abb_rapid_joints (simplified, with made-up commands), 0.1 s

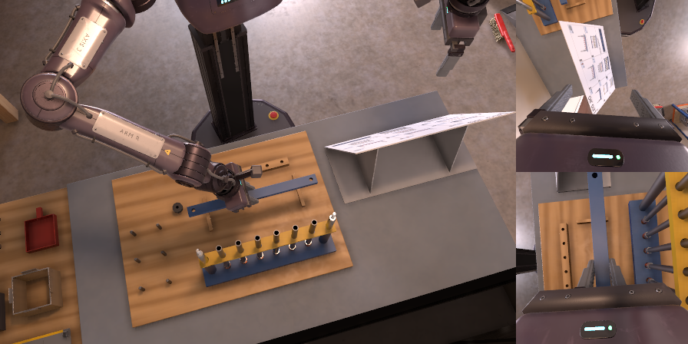R joints 87 54 -117 103 -40 5 -121, 466 -159 150, 8 41 -91, 98 -20 0, 26. L joints 156 40 -147 103 -76 43 -167, 465 298 475, 0 0 -100, -86 50 0, 110. Torso joints 864. Base. Camera 831 -284 1216, -36 15 -92, 45 89 -3
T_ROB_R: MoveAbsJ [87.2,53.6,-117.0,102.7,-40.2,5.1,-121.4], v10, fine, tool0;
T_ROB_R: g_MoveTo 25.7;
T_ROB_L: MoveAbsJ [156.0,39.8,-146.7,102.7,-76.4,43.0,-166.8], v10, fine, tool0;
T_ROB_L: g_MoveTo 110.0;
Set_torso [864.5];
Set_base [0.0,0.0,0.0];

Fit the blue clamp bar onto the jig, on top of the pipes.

T_ROB_R: MoveAbsJ [94.0,52.9,-116.5,101.1,-44.9,10.6,-119.6], v400, fine, tool0;
T_ROB_R: g_MoveTo 0.4;
T_ROB_L: MoveAbsJ [156.3,39.8,-146.4,102.4,-77.1,43.3,-167.3], v20, fine, tool0;
Set_torso [860.7];
Set_base [-0.1,0.0,0.0];
